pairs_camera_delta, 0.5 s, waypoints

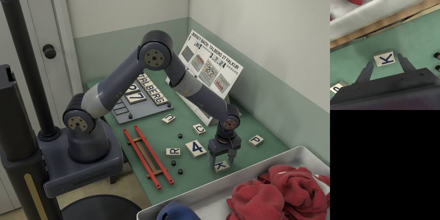R 214 199 1207, 0 79 62, -92 24 -30, 72. Base. Camera 925, 0 -79 -61

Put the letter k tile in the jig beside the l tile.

position x=+0 y=+7 z=+6 grip=-24 | base forward=+0 left=+0 turn_left=+0.0
